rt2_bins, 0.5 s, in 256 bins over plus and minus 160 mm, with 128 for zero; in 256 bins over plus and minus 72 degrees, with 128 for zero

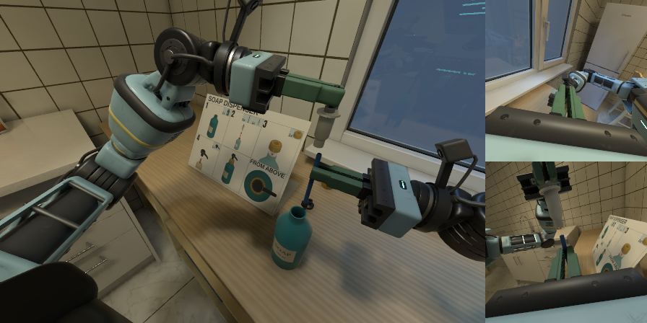R 477 10 277, 8 100 5, 100 -9 0, 6. L 476 25 403, 9 -99 -14, -100 -9 -1, 6. Base. Camera 211 35 472, 74 32 -60, 40 -92 0

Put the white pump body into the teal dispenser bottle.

0 128 132 128 128 128 128 255 128 128 127 128 128 128 255 128 128 128
